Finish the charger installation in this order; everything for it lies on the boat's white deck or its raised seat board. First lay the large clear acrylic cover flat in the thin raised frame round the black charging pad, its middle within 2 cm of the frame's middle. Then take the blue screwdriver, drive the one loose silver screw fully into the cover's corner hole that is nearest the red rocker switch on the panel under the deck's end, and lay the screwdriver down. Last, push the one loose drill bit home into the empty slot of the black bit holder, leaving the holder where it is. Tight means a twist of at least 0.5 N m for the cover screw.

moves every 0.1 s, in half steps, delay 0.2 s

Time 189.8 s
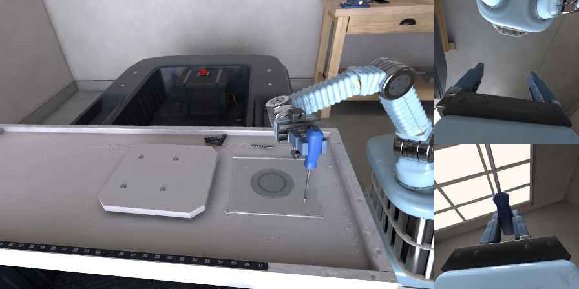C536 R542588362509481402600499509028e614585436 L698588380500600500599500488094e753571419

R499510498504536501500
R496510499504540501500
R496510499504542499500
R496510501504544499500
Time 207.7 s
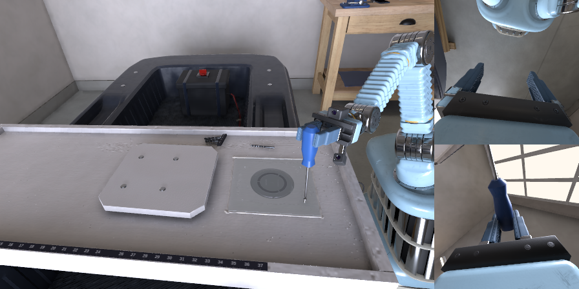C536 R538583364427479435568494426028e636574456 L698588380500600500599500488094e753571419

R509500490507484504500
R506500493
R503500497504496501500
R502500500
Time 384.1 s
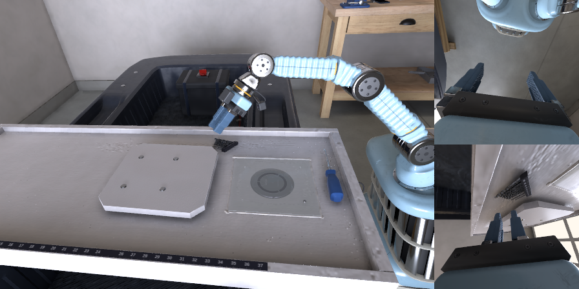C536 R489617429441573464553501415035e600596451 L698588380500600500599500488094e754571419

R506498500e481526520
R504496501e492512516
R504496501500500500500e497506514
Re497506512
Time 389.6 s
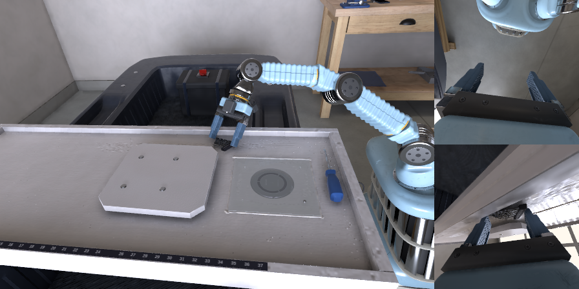C536 R494628427460574446580500440073e594605462 L698588380500600500599500488094e754571419

hold
hold
hold
hold
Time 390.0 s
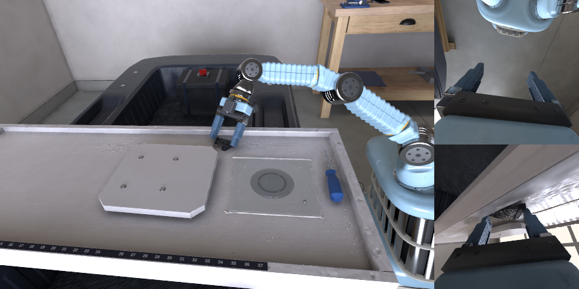C536 R494628427460574446580500440070e594605462 L698588380500600500599500488094e754571419

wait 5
R502496500500500502518
hold
R501496502
hold
hold
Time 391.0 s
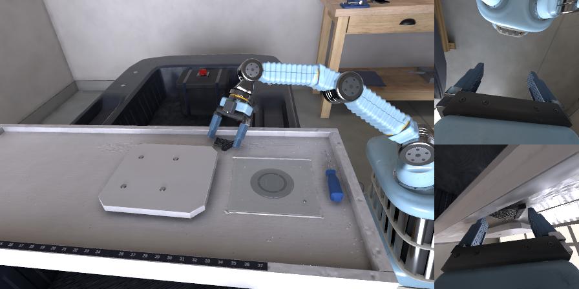C536 R494628427460574446580500440088e595604463 L698588380500600500599500488094e754571419

R502496500
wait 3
R502488500
R502480500
R502468500500504500500
R502462500500510500491
R502462499500526500500
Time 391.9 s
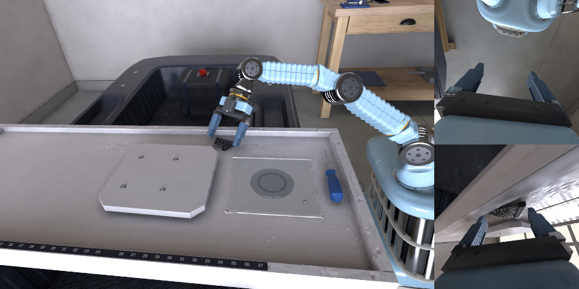C536 R494626427460574446580500440088e594605461 L698588380500600500599500488094e754571419

R500472498500542500488
R502480499500556500500e558432492
R502488499500564500490
R502490499500568500500
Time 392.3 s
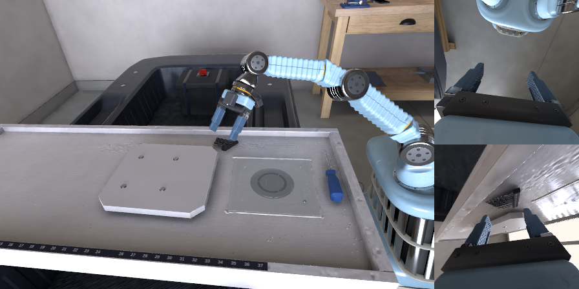C536 R493620426449574456565500424068e602596459 L698588380500600500599500488094e754571419

R504490499500570500489
R506490500500570500500
R506488500500570500490
R506488500500570500500
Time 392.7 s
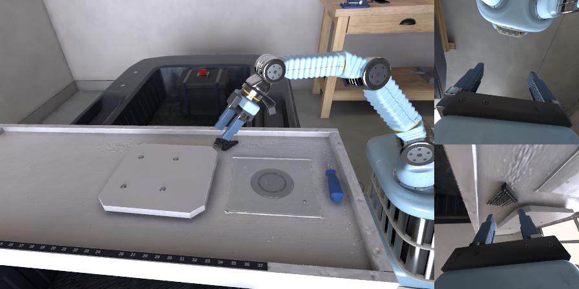C536 R494618426435574485523500403047e609588451 L698588380500600500599500488094e754571419

R509488498500570502489
R511490499500570502500
R511490499500570500492
R511496499500564500500
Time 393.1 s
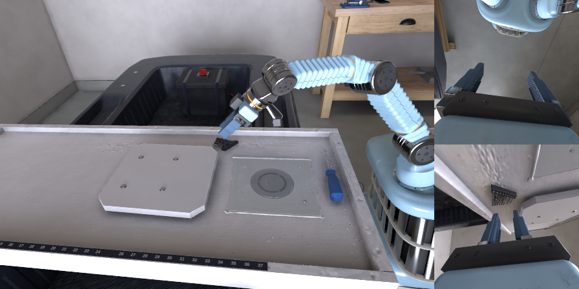C536 R495617425435574517474500403026e605591442 L698588380500600500599500488094e754571419

R511506497500554500500
R510518501500536500500
R508530500500520500500
R505526503500510500500
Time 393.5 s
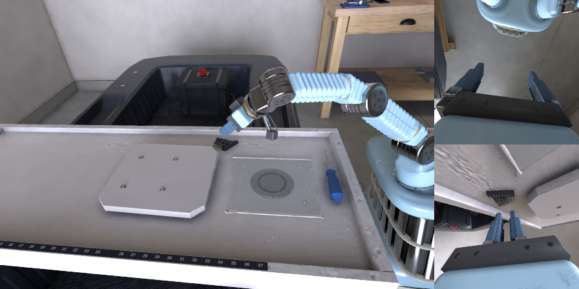C536 R497617425447574541438499422018e596604428 L698588380500600500599500488094e754571419

R503518503
R502510500
hold
hold
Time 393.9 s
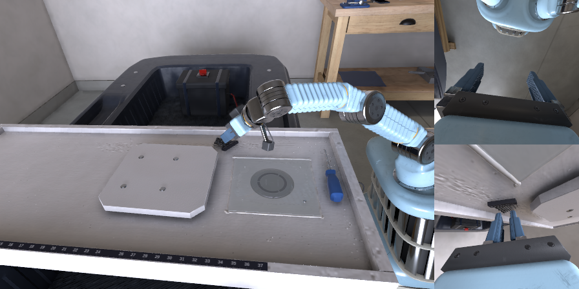C536 R497622425450574545433500426018e596603429 L698588380500600500599500488094e754571419

hold
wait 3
R503500505500498500500
R502504507
R504504507
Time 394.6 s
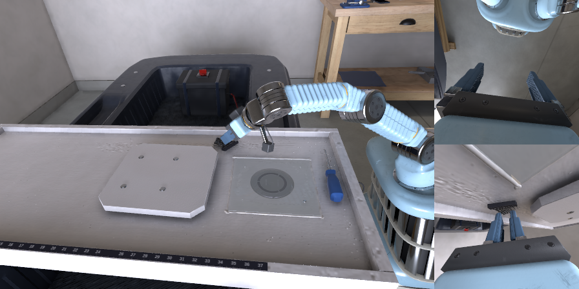C536 R497623425450574545433500426018e597603430 L698588380500600500599500488094e754571419

R502502507500498500500
R502500507
hold
hold
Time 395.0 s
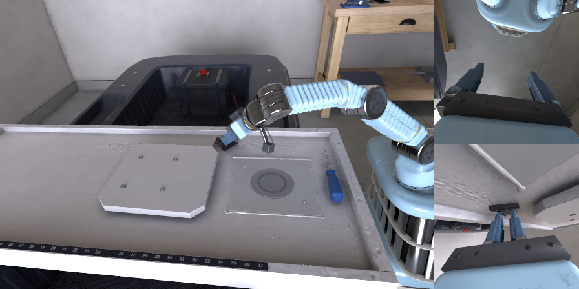C536 R497624426449574544434500425018e598601432 L698588380500600500599500488094e754571419

hold
R502498500
R502500500
R502502500
R503504503
R503504503
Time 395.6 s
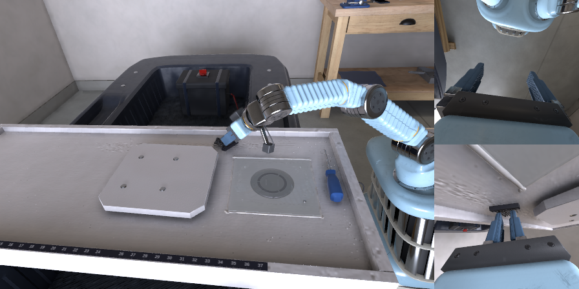C536 R497625426449574544434500425018e598600432 L698588380500600500599500488094e754571419

R502496500
hold
hold
hold
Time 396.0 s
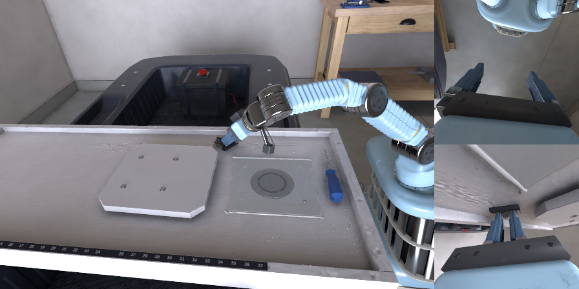C536 R497625426449574544434500425018e598600432 L698588380500600500599500488094e754571419

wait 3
R503498503
R503500503
R501502502
hold
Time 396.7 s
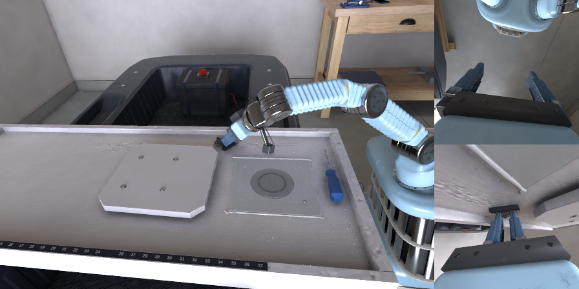C536 R497625426449574544434500425018e598600433 L698588380500600500599500488094e754571419

R499502506499494498500
R494502509499488498500
R491502512500484500500
R490502514500480500500
R490502514500478500500
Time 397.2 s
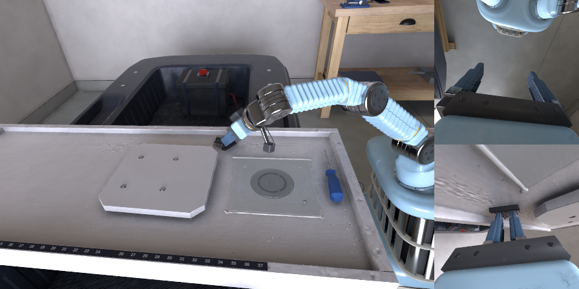C536 R497625427448575541438500421018e599598435 L698588380500600500599500488094e754571419

R490502514500478500500
R488502514500478500500
R488502514500478498500
R490502514500478498500
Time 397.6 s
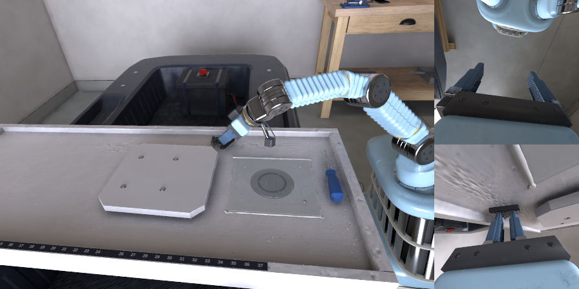C536 R495625429442574533451500413018e602594440 L698588380500600500599500488094e753571419

R490502514500478500500
R490502516500478500500
R490502514500478500500
R493502513500482500500
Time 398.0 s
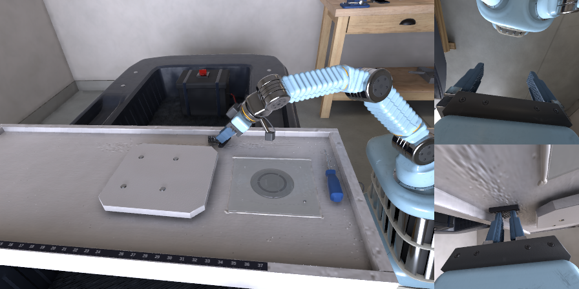C536 R492625431437574524465500406018e604592444 L698588380500600500599500488094e753571419

R495502511500486500500
R496502507500490500500
hold
hold
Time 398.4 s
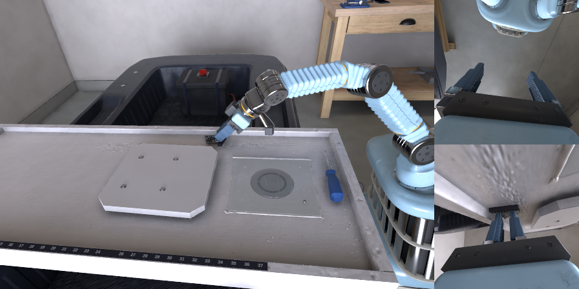C536 R491625433435574516476500403018e605591446 L698588380500600500599500488094e753571419

R501492502
R501486502500500498503
R504470501
R509452496500500500521
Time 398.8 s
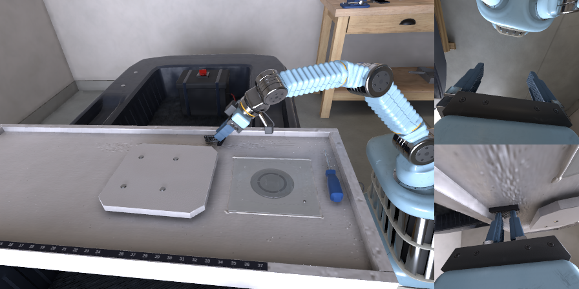C536 R490625433435574515477500403018e605591446 L698588380500600500599500488094e753571419

R520436486
R533426477500500500535
R543422470
R546424466500502502525
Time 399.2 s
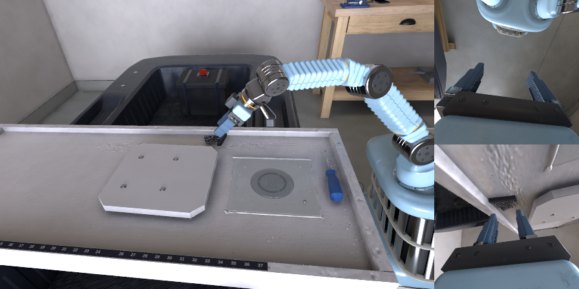C536 R493616431435575515477500403048e606590444 L698588380500600500599500488094e754571419

R538440472
R525460482498500500500
R512478493
hold
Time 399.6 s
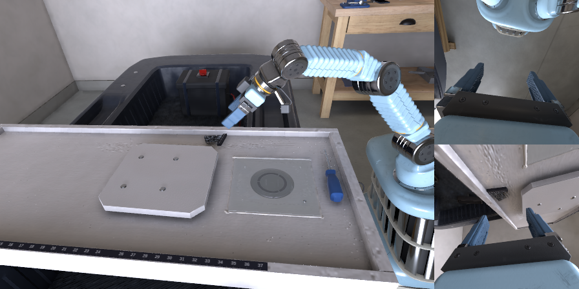C536 R501602425435574516477500403081e609588442 L698588380500600500599500488094e754571419

R502496500
hold
hold
hold
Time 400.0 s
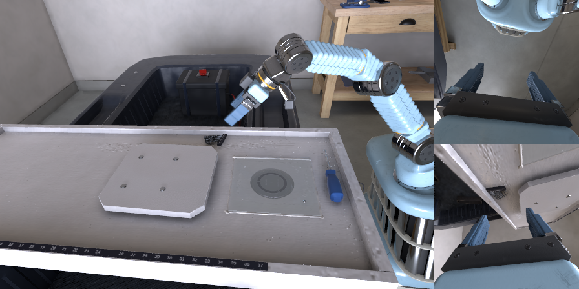C536 R502601424435575515477500403081e609588442 L698588380500600500599500488094e754571419

hold
hold
hold
hold
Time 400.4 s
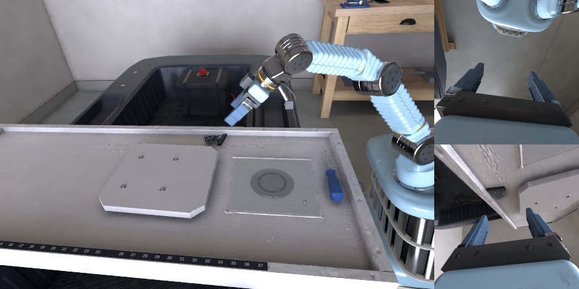C536 R502601424435575515477500403081e609588442 L698588380500600500599500488094e754571419

hold
hold
hold
hold
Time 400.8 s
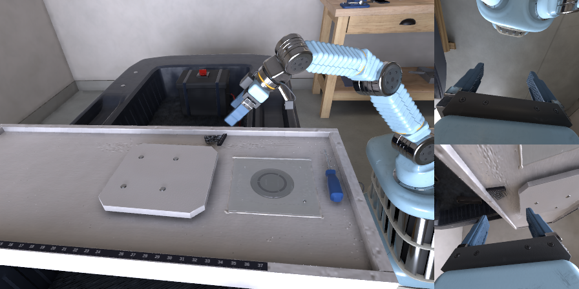C536 R502601424435575515477500403081e609588442 L698588380500600500599500488094e754571419

done
